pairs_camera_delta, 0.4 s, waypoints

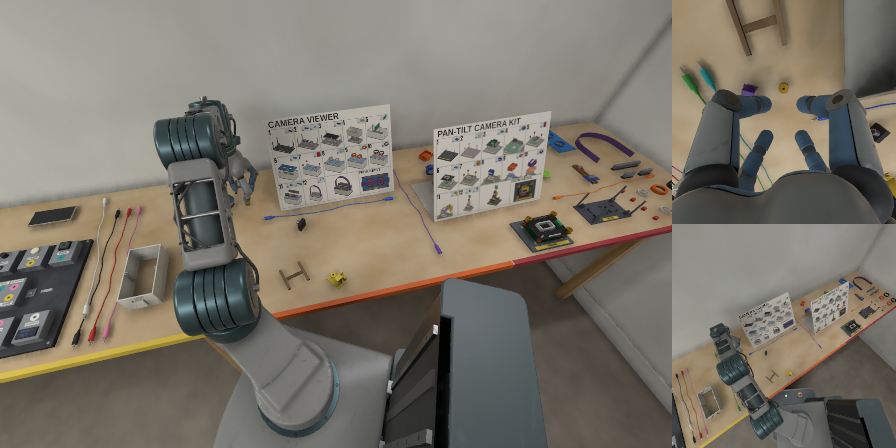R -315 -105 950, 0 64 76, 68 56 -47, 53, tips 0 -36 158, 36 0 157, 0 36 157, -36 0 157. Base. Head -74 50. Camera 752, 0 -64 -77

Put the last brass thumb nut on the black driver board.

position x=+1 y=+16 z=+23 rotation rx=+0.4 ry=-0.1 rz=+0.1 grip=-1 thumb thumb_x=+0 thumb_y=+1 thumb_z=+0 index index_x=+1 index_y=+0 index_z=+0 middle middle_x=+0 middle_y=+0 middle_z=+0 ring ring_x=+0 ring_y=+0 ring_z=+0 | base forward=+0 left=+0 turn_left=+0.0
